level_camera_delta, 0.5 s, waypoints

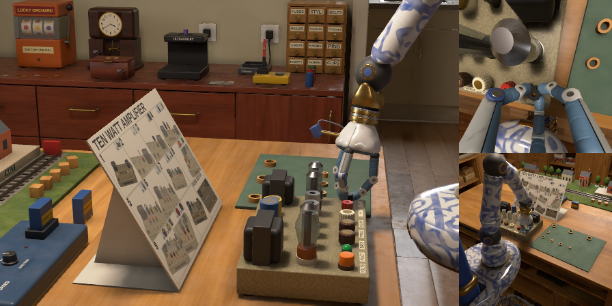R 245 518 1393, -19 96 -18, 54 26 80, 14, tips 0 -16 146, 12 6 146, -7 13 144. Base. Camera 594, 0 30 96, 100 0 0

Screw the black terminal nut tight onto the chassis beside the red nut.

R500500499500500500487t501513493i482501492m504478494 B500500500
